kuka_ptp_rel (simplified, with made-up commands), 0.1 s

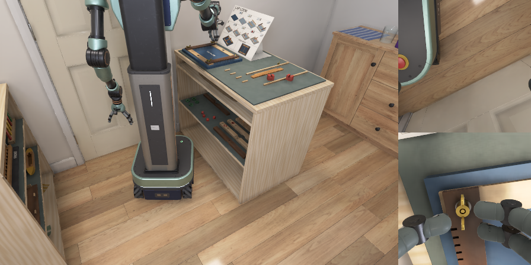R joints 42 13 57 10 -99 149, 616 -356 863, 0 0 -100, -91 -41 0, 21, tips 0 -21 129, 12 16 130, -12 19 131. L joints -32 4 66 0 -35 -89, 80 286 489, 0 6 -100, 3 100 6, 126, tips 0 75 145, 12 -74 147, -12 -74 147. Torso joints 737. Base. Camera -1280 -248 1480, 78 0 -62, 0 -100 0

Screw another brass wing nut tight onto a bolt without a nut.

R: PTP_REL {A1 -0.02, A2 0.04, A3 0.12, A4 0.05, A5 -0.11, A6 -11.85}
R: GRIP(23.3)
